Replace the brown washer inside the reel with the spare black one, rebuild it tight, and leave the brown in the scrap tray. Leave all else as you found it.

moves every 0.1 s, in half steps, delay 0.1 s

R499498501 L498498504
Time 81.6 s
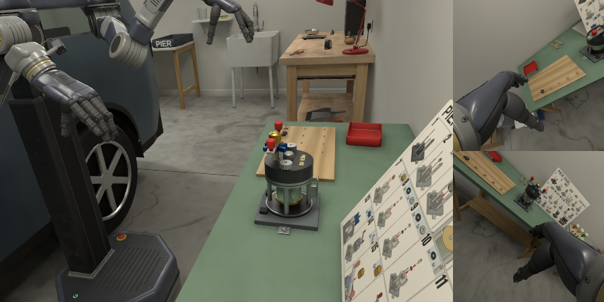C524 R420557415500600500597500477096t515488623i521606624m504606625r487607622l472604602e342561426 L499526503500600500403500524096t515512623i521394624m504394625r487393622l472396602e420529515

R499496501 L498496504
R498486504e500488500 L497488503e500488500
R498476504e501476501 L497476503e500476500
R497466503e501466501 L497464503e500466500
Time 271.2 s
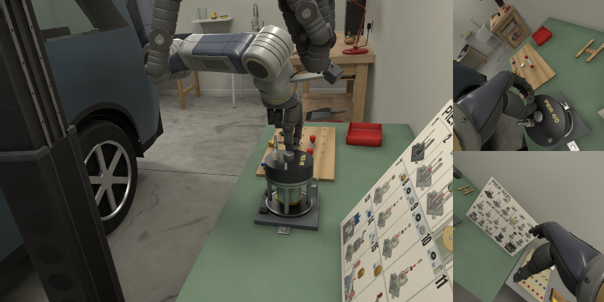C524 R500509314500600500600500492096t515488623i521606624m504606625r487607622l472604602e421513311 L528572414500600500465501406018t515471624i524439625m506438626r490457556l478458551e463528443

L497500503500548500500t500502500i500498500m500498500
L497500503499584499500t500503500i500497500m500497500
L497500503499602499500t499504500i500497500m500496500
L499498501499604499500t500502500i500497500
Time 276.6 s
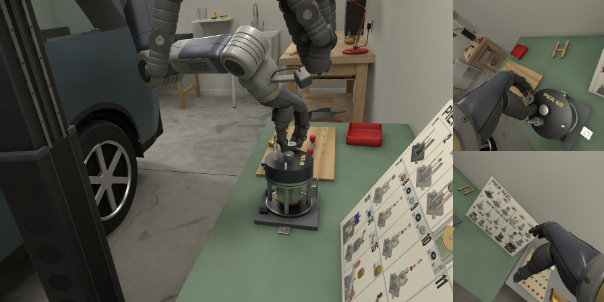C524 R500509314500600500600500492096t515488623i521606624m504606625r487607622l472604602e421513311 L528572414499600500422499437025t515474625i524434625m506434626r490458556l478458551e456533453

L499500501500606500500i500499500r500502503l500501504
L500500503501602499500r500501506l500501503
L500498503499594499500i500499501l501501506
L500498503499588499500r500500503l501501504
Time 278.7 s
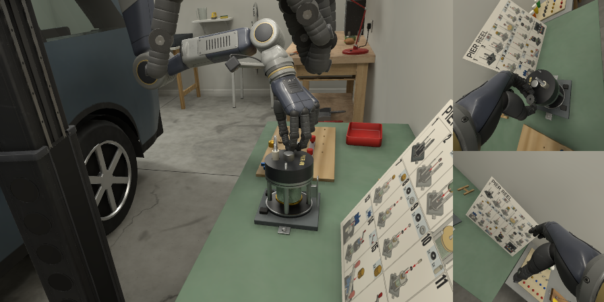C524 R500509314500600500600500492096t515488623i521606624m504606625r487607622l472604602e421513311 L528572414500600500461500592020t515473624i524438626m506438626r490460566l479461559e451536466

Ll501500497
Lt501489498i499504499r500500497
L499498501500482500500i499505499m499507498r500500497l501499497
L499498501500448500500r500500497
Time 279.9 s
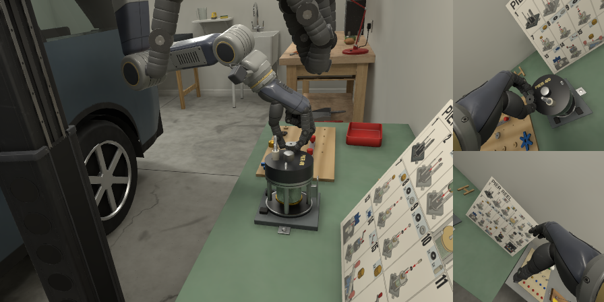C524 R500509314500600500600500492096t515488623i521606624m504606625r487607622l472604602e421513311 L528572414501600500403501525017t515471625i523439625m506438626r490459557l479459552e442536469

Lr500499499l500499499
L498500504500502500500t501494499i500502500m500503499
L497500503500504500500t500501500i500501500m500501500r500501500l500501500
L497500503501522501500t500502500i500499500m500499500r500501501l500501501
L497500503501550501500t500503500i500497500m500497500
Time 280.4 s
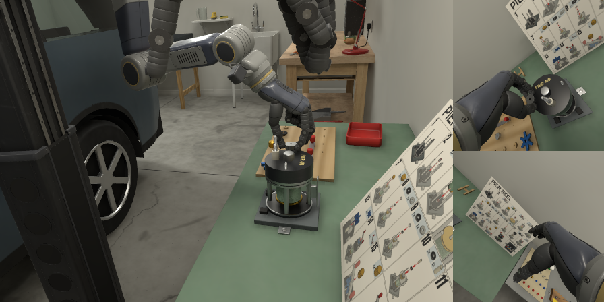C524 R500509314500600500600500492096t515488623i521606624m504606625r487607622l472604602e421513311 L528572414501600500404501527019t515471625i524438626m507437626r490458556l478458551e442536469

L497500503500572500500t500504500i500496500m500496500
L498498504499578499500i500495500m500494500r500500502l501500502
L500498503499580499500t500501500m500496499r500500504l501502503
L499498501500580500500m500498499r500501503l501501505
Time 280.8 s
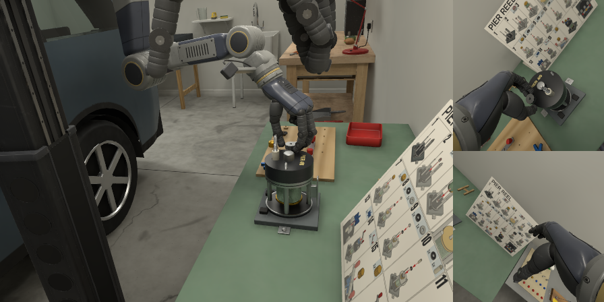C524 R500509314500600500600500492096t515488623i521606624m504606625r487607622l472604602e421513311 L528572414500600500426500567027t515475625i524434626m507433626r490459558l478459552e443536468

L499498501500562500500r500499504
L499498501499530499500r500500504l500500503
Lr500500504
L497498503500502500500l500500502
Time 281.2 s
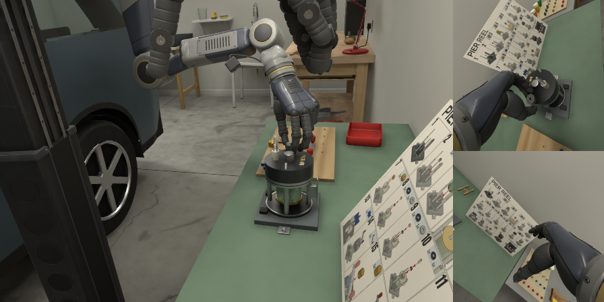C524 R500509314500600500600500492096t515488623i521606624m504606625r487607622l472604602e421513311 L528572414500600500461500592029t515475625i524432626m507431625r490459563l479460557e450536466

Lr500500502
hold
Lt500494500i500506500m500505500
hold
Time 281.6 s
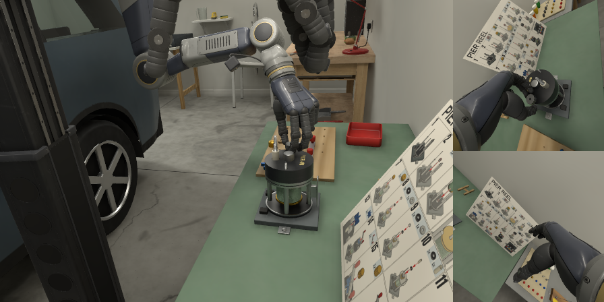C524 R500509314500600500600500492096t515488623i521606624m504606625r487607622l472604602e421513311 L528572414500600500462500592029t515475625i524432626m507431625r490460566l478461559e451536466

Lt500494500i500507500m500505500
Lt500499500i500507500m500505500
Lt500500499i500502499m500505500
Lt500497499i500503499m500501500
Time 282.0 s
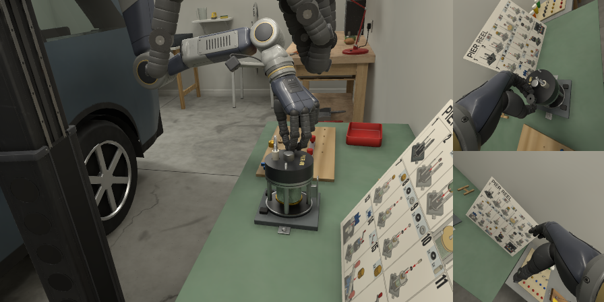C524 R500509314500600500600500492096t515488623i521606624m504606625r487607622l472604602e421513311 L528572414500600500461500592020t515472625i524438626m507437626r490460566l479460559e451536466

Lt501490497i499505498m500502498r500500499
Lt501485496i499508498m499504497r500500497l500500498
Lt501486497l501500497
Lr500500497
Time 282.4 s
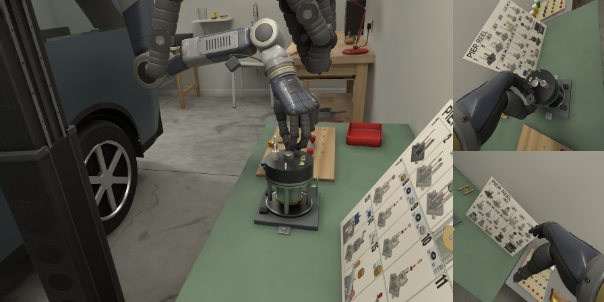C524 R500509314500600500600500492096t515488623i521606624m504606625r487607622l472604602e421513311 L528572414500600500461500592017t515471624i524439626m506438625r490459564l478460558e451536466

L499500501500478500500r500500497l501499498
L499500501500440500500l500500498
L497500503500414500500r500500497l500500498
L497500503500408500500t503485496i498508497m500505498l500500498
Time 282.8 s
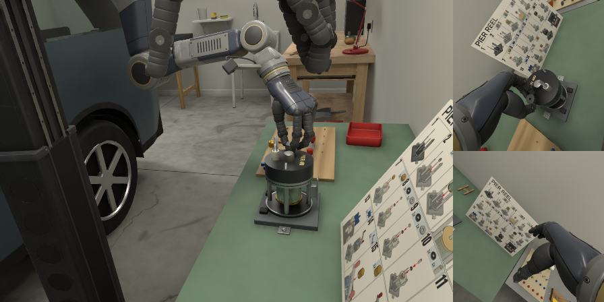C524 R500509314500600500600500492096t515488623i521606624m504606625r487607622l472604602e421513311 L528572414500600500436500577017t514470625i525439626m506438625r491460561l479460555e447536467

L499500501500410500500t504484496m500507498r500500497l500499498
L499500501499412499500t504484495i498509497l500499498
L499500501499412499500r499499498l500499498
L499500501500408500500l500499498
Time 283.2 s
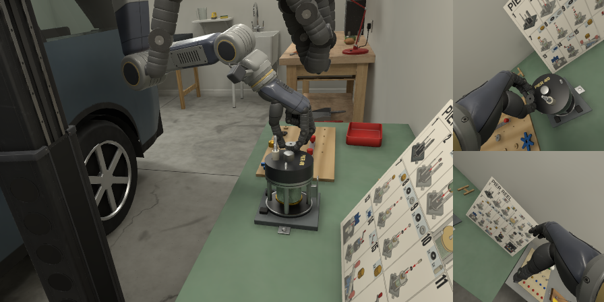C524 R500509314500600500600500492096t515488623i521606624m504606625r487607622l472604602e421513311 L528572414500600500402500521017t515470625i525439626m506438625r491460558l479459553e442536469

L500500503500400500500i498510497
L500500503500394500500r500499499
L500500503500394500500e558480424
L499500501500394500500
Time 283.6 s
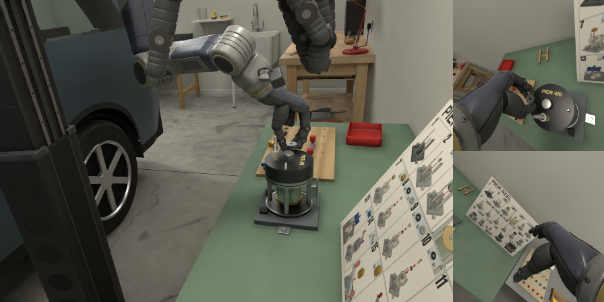C524 R500509314500600500600500492096t515488623i521606624m504606625r487607622l472604602e421513311 L528572414500600500414500449017t515470625i525439626m506438625r490458557l478458551e451535461

L499500501499394501500t502483495r500498499
L497498503499416501500
L497498503500460503500
hold
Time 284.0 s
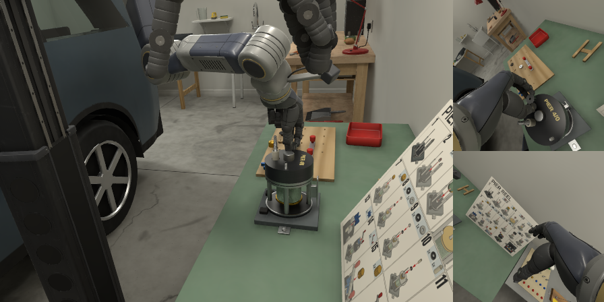C524 R500509314500600500600500492096t515488623i521606624m504606625r487607622l472604602e421513311 L528572414501600500464500407017t514470624i525439626m506438625r490457556l478458551e462529445

L497500503500498500500
hold
hold
L500498503499488501500
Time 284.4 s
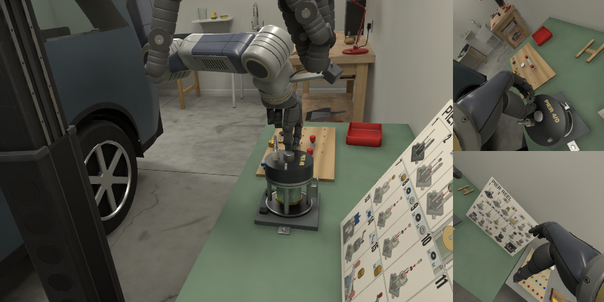C524 R500509314500600500600500492096t515488623i521606624m504606625r487607622l472604602e421513311 L528572414500600501465501406017t514470624i525439626m506438625r490457556l478458551e463528443

L500498503499474501500
L499494501500470500500
L499490501500476500500
L497484503499486499500
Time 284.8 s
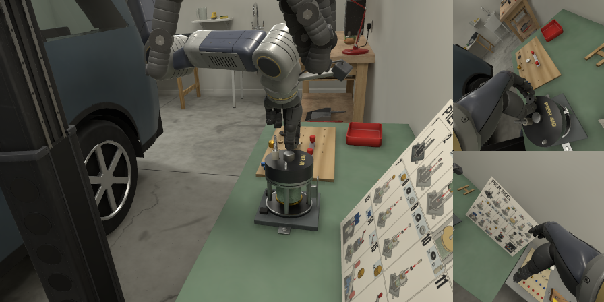C524 R500509314500600500600500492096t515488623i521606624m504606625r487607622l472604602e421513311 L528571414500600500482500402017t514470624i525439626m506438625r490457556l478458551e465526440

L497480503
L497474503
L500466503500500500500
L500460503e494492478
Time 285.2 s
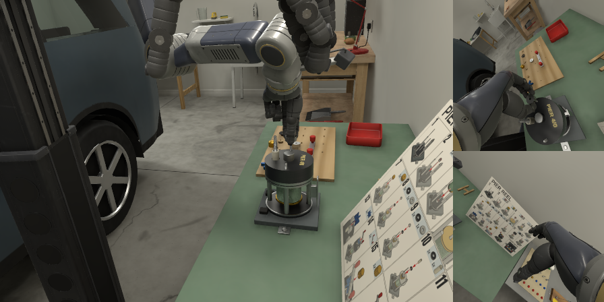C524 R500509314500600500600500492096t515488623i521606624m504606625r487607622l472604602e421513311 L528566414500600500486500401017t514470624i525439626m506438625r490457556l478458551e466525439

L500458503500502500500e480492466
L506462513500514500500e484500485
L516468526500528500500e492510512
L525482539500534500500
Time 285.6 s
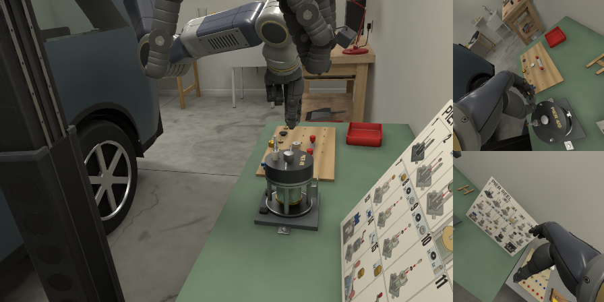C524 R500509313500600500600500492096t515488623i521606624m504606625r487607622l472604602e421513311 L530558416500600500479500402017t514470624i525439626m506438625r490457556l478458551e463524435

L529496544501536499500t504484495i497510497m500507497
L529506544501538499500
L525512542500538500500
L521514541500536500500
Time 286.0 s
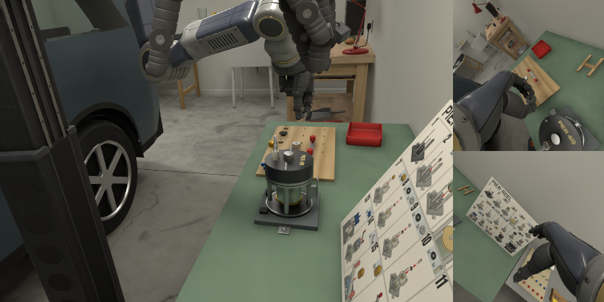C524 R500509314500600500600500492096t515488623i521606624m504606625r487607622l472604602e421513311 L536558425500600500453500412017t516470624i524439626m506438625r490457556l478458551e462528443

L518514541500536500500
L518516541499536499500
L515518540499536499500t501484495
L511518542500536497500
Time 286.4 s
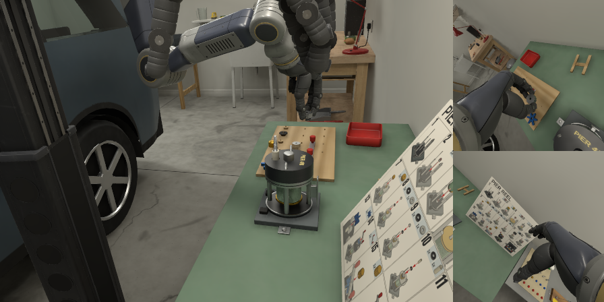C524 R500509314500600500600500492096t515488623i521606624m504606625r487607622l472604602e421513311 L541562434500600500428499430017t516470624i524438626m506439625r490457556l478458551e456533454

L508518541501538499500
L505520541500538500500
L502522541500536500500
L501522540499536499500
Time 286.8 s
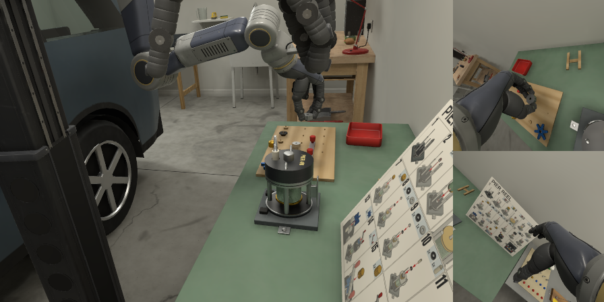C524 R500509314500600500600500492096t515488623i521606624m504606625r487607622l472604602e421513311 L543566442500600500413500450017t516470624i524439626m506439625r490457556l478458551e451535460

L500524538499536499500
L497524541500536500500
L494524541500538500500t500484496m500506498
L494526538499538499500
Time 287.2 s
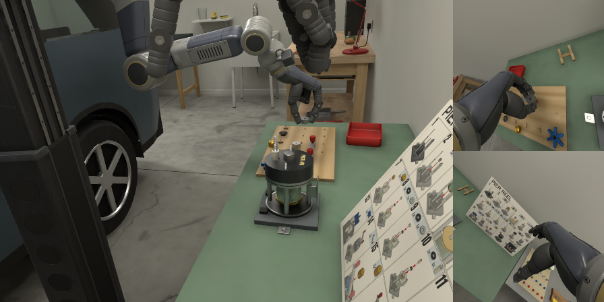C524 R500509314500600500600500492096t515488623i521606624m504606625r487607622l472604602e421513311 L543571450499600500403499476017t516470624i524439626m506438625r490457556l478458551e444536466

L494528538500536497500
L491530538501536499500
L491532538500536500500
L490534536500538500500
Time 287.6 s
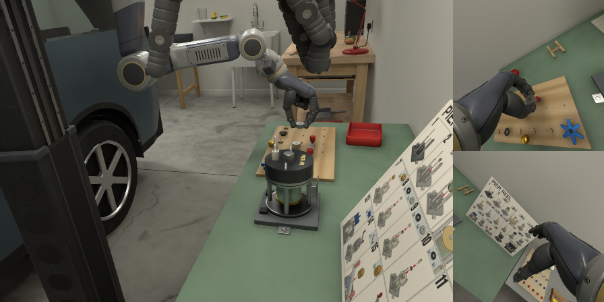C524 R500509314500600500600500492096t515488623i521606624m504606625r487607622l472604602e421513311 L541579458500600500400500507017t514470625i523440626m506438625r490457556l478458551e438537468

L490536533500538500500
L490540531500538500500
L493542528500536500500t503483495i499509497
L495544521501534499500
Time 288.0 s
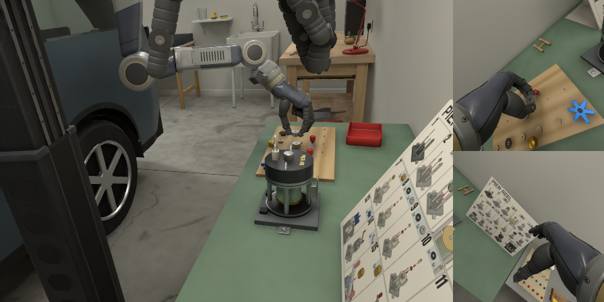C524 R500509314500600500600500492096t515488623i521606624m504606625r487607622l472604602e421513311 L540586464500600500405500531017t514470625i524440626m506438625r490457556l478458551e439537468

L495544513501530499500
L495542507500518500500
L497538503
L497532503
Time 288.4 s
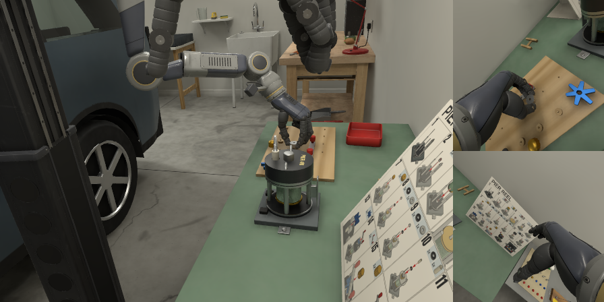C524 R500509314500600500600500492096t515488623i521606624m504606625r487607622l472604602e421513311 L539596467500600500412500547016t514470625i524440626m506438625r490457556l478458551e443537467

L499526501
L499520501
L499514501
L499506501
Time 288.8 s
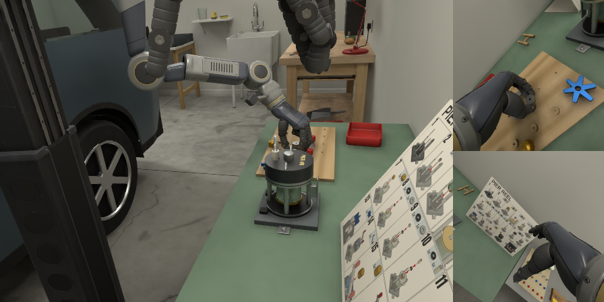C524 R500509314500600500600500492096t515488623i521606624m504606625r487607622l472604602e421513311 L539602467500600500412500547016t514470625i524440626m506438625r490457556l478458551e444536467

hold
hold
Lt503488497i498507498m500505498
Lt501496499i499502499m500502499
Lt500501500i500499500m500499500
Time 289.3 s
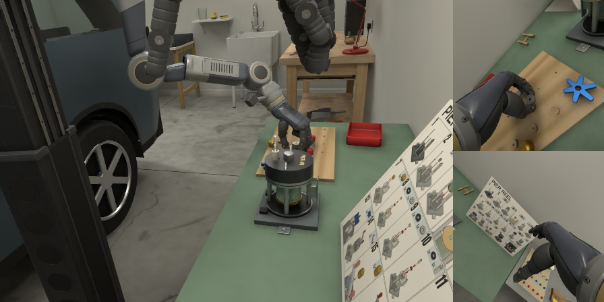C524 R500509314500600500600500492096t515488623i521606624m504606625r487607622l472604602e421513311 L539602467500600500412500547017t514471625i524440626m506438625r490457556l478458551e444536467

Lt500502500i500498500m500498500
L499494501t500503500i500497500m500496500
L499484501t500504500i500496500m500495500
L497466500i500493500m500495500r500502504l500502504
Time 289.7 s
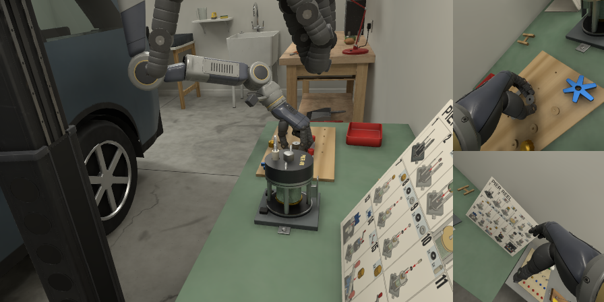C524 R500509314500600500600500492096t515488623i521606624m504606625r487607622l472604602e421513311 L539601467500600500412500547022t514473625i524438626m506436625r490457556l478458551e444536467

L496448498500502500500t501501499m500497500r500501503l500501503
L495428488500508500500i500497499m500499500r500502506l501502506
L493416477500516500500t501499500
L488418460500520500500r500500504l500500503
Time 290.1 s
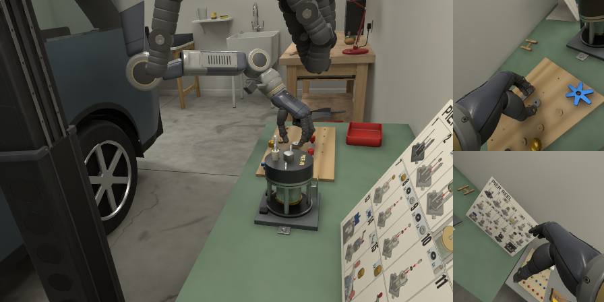C524 R500509314500600500600500492096t515488623i521606624m504606625r487607622l472604602e421513311 L539591465500600500413500549029t515476624i524431626m506431625r490458560l478460555e442537467

L486424443500522500500r500500502l500500502
L484430431499524501500r500500502l500500502
L481436425499526501500
L480442421500526500500r500500502
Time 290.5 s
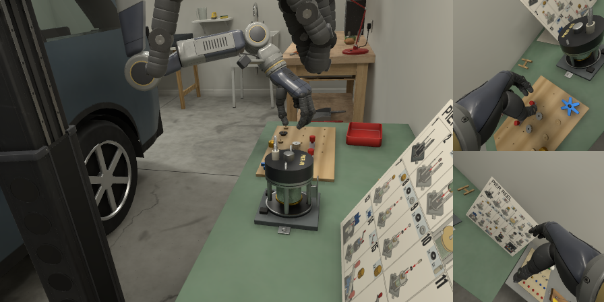C524 R500509314500600500600500492096t515488623i521606624m504606625r487607622l472604602e421513311 L536574454500600500422500563029t515475625i524432625m506431625r490459564l478461558e443537467

L480446418500524500500r500501501
L479452417499526501500r500501501
L479458414499526501500
L479462411500524500500
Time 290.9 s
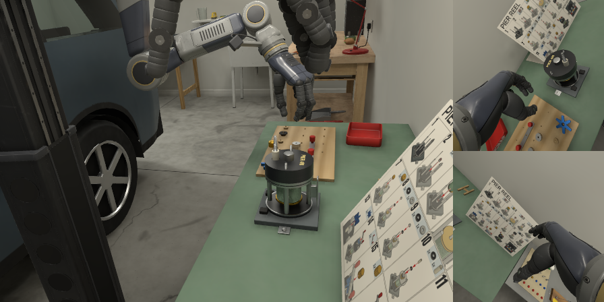C524 R500509314500600500600500492096t515488623i521606624m504606625r487607622l472604602e421513311 L532562435500600501436500577029t515475625i524432625m506431625r490460566l478461559e446536466

L478468410499524499500
L476478411497522500500
L477490415499522501500e521494476
L482510433500518500500
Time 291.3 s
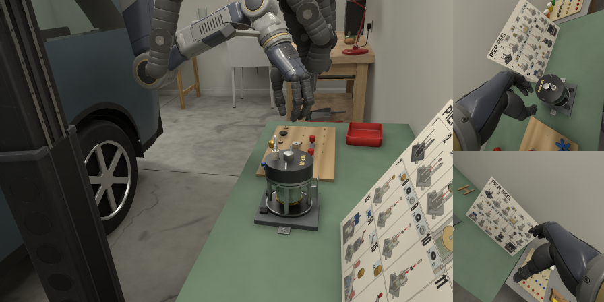C524 R500509314500600500600500492096t515488623i521606624m504606625r487607622l472604602e421513311 L528555415500600500451500587029t515475625i524432625m506431625r490460566l478461559e452535463

L487530453500514500500
L494542478
L496546496
L497544503
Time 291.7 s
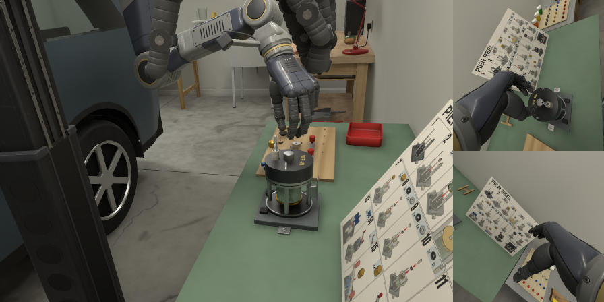C524 R500509314500600500600500492096t515488623i521606624m504606625r487607622l472604602e421513311 L525561404500600501460499592029t515475625i524432625m506431625r490460566l478461559e453535460

L498538504
L498534504499500499500
L499530501
L499524501
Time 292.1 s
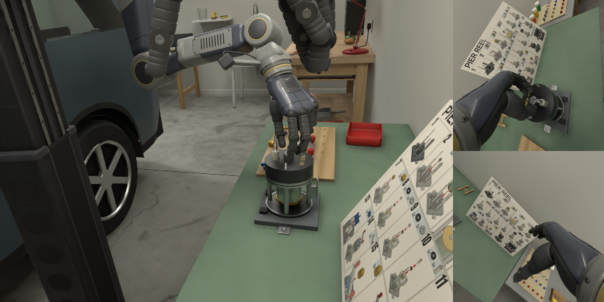C524 R500509314500600500600500492096t515488623i521606624m504606625r487607622l472604602e421513311 L525570404500600500460500592029t515475625i524432625m506431625r490460566l478461559e450535462

L497518503
hold
L497506503
hold
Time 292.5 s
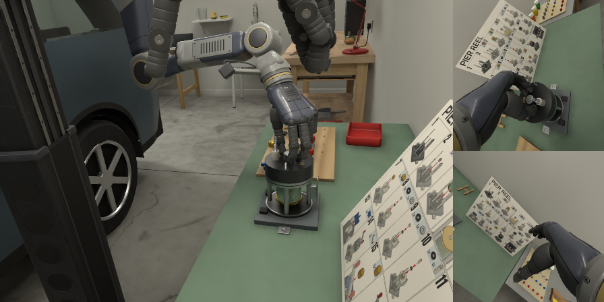C524 R500509314500600500600500492096t515488623i521606624m504606625r487607622l472604602e421513311 L525573404500600500460500592029t515475625i524432625m506431625r490460566l478461559e450536462

hold
Lt500494500i500504501m500505500
L498504504
Li500505500m500505500
Lt500493499i500507499m500505500
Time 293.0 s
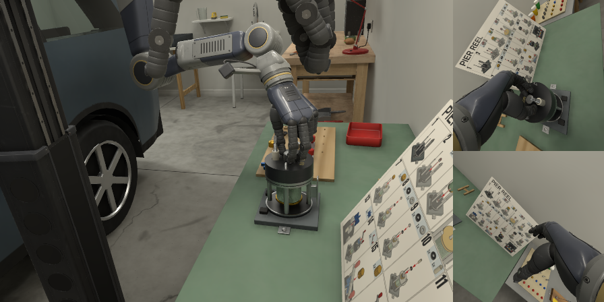C524 R500509314500600500600500492096t515488623i521606624m504606625r487607622l472604602e421513311 L525573404500600500460500592025t515474625i524434626m506435625r490460566l478461559e450536462

Lt499493499i500507499m500505500
Lm500503500
L497504503t500498499i499500500m500501499
Lt500492498i499502499m500504498r500500499
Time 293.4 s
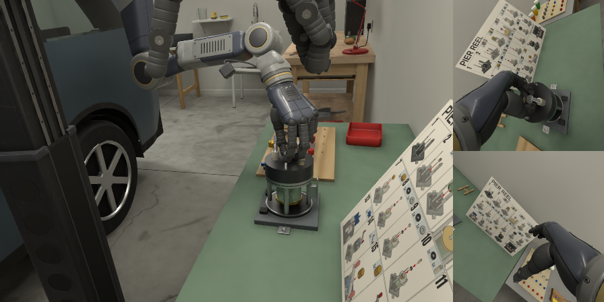C524 R500509314500600500600500492096t515488623i521606624m504606625r487607622l472604602e421513311 L525573404500600500460500592017t515470625i524439625m507439625r490460566l478461559e450536462

Lt501486496i498506498m499507497r500500497l501500497
Lt502482494i498508497m499508496
Lm499508497r500500497
Li499508498r500500497l501500498
L497502503l500500498
L497496503i499508497r500500497l500500498
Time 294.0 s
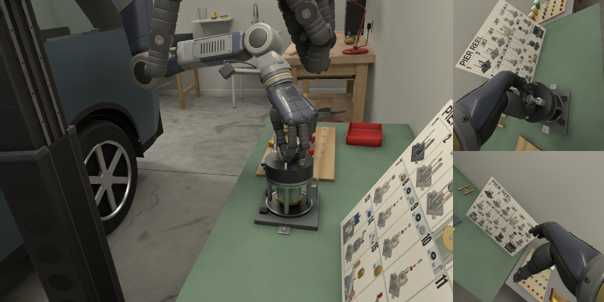C524 R500509314500600500600500492096t515488623i521606624m504606625r487607622l472604602e421513311 L525573404500600500460500592014t515469624i523440625m506440625r490460562l479461556e450536462

L497490503t501483495r500500497l500500498
L499480501
L499474501r500499498l500499498
L497470503
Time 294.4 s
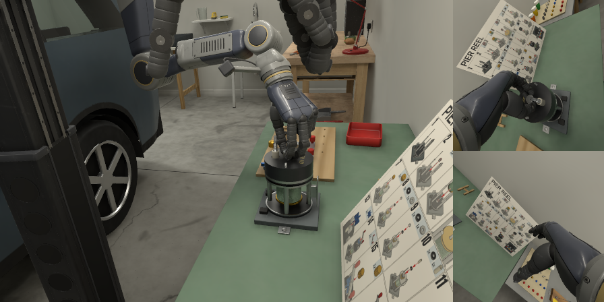C524 R500509314500600500600500492096t515488623i521606624m504606625r487607622l472604602e421513311 L525571404500600500460500592014t515468624i524440625m506440625r491460558l479461553e450536462

L497468503
L500466503r499499499l500499499
L500464503
L499460501
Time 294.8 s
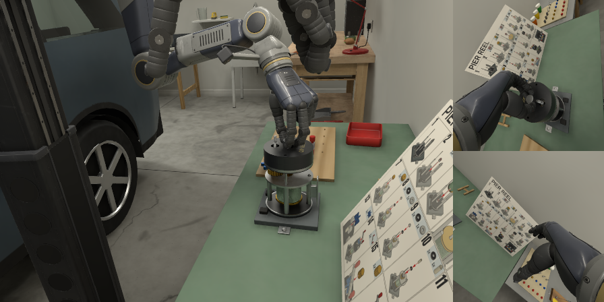C524 R500509314500600500600500492096t515488623i521606624m504606625r487607622l472604602e421513311 L525565404500600500460500592014t515468624i524440625m506440625r490459557l478459552e451535462

L497458503r500499499l500499499
L497454503
L499452501
L499448501
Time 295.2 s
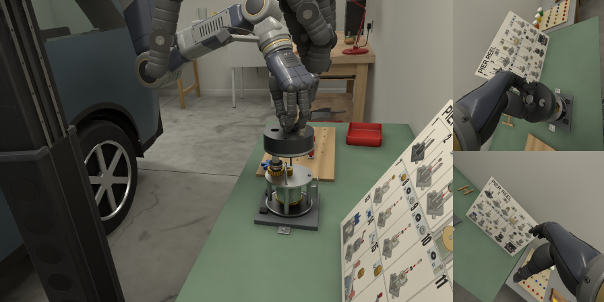C524 R500509314500600500600500492096t515488623i521606624m504606625r487607622l472604602e421513311 L525554404500600500460500592014t515468624i524440625m506440625r490458556l478458551e455534459

L501446507
L514462528500502500500
L532486550500504500500
L539516564499504501500
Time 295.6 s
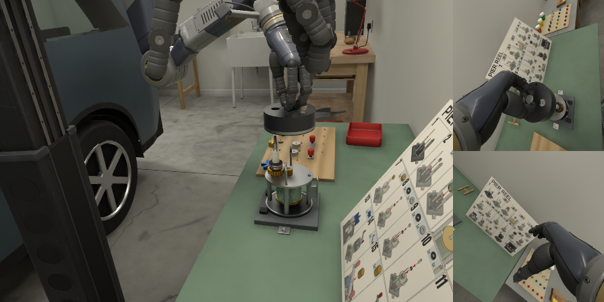C524 R500509314500600500600500492096t515488623i521606624m504606625r487607622l472604602e421513311 L527546406501600500461500592014t515468624i524440625m506440625r490458556l478458551e459533458

L543538572499504501500
L542554570500506500500
L542560564501506499500
L538564560501506499500
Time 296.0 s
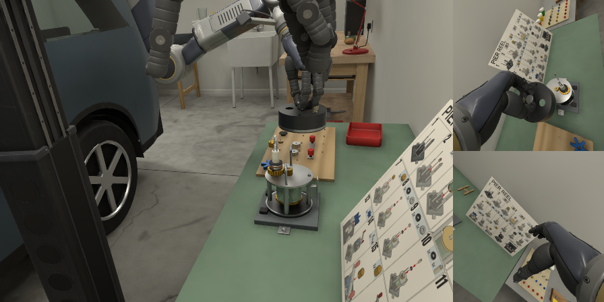C524 R500509314500600500600500492096t515488623i521606624m504606625r487607622l472604602e421513311 L536553420500600500464500593014t515468624i524440625m506440625r490458556l478458551e462533460

L535568557500506500500
L533572554500506500500
L529576550
L525580542500504497500e520492501
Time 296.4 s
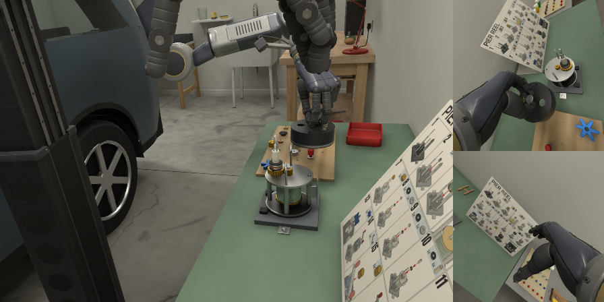C524 R500509314500600500600500492096t515488623i521606624m504606625r487607622l472604602e421513311 L544568433499600500469500595014t515468624i524440625m506440625r490458556l478458551e465532462

L518580532500506497500
L510572520
L505560512500502500500
L500544506
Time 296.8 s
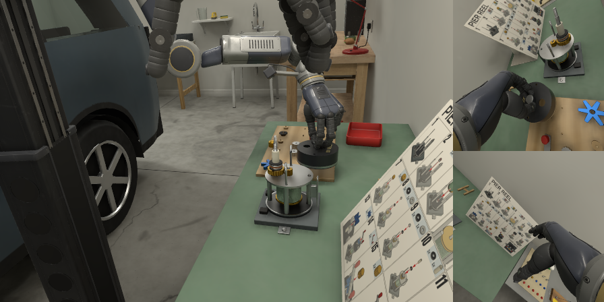C524 R500509314500600500600500492096t515488623i521606624m504606625r487607622l472604602e421513311 L549586439500600500472500596014t515468624i524440625m506440625r490458556l478458551e469530463

L500528503
L499516501
L499508501
L497504503
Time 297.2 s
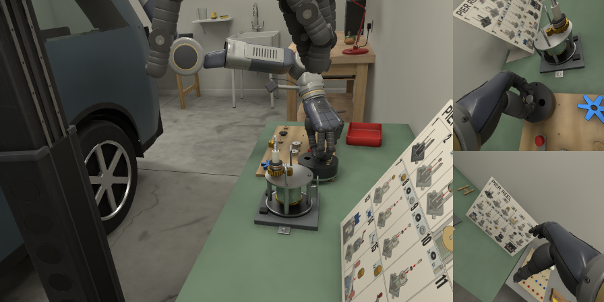C524 R500509314500600500600500492096t515488623i521606624m504606625r487607622l472604602e421513311 L550593440500600500472500596014t515468624i524440625m506440625r490458556l478458551e471529463

hold
hold
L499500501
hold
L499500501
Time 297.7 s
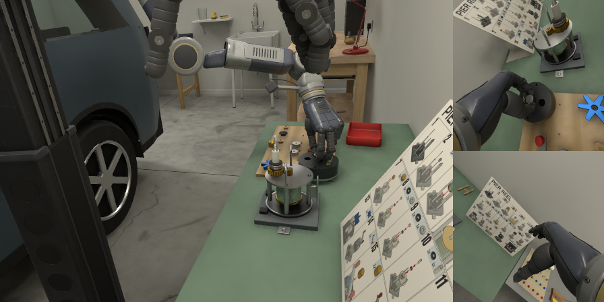C524 R500509314500600500600500492096t515488623i521606624m504606625r487607622l472604602e421513311 L550593440500600500472500596014t515468624i524440625m506440625r490458556l478458551e471529463

hold
L499498501
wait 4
L496502501t501492498i499504499m500504498
L494504503t500501500i500501500m500501500
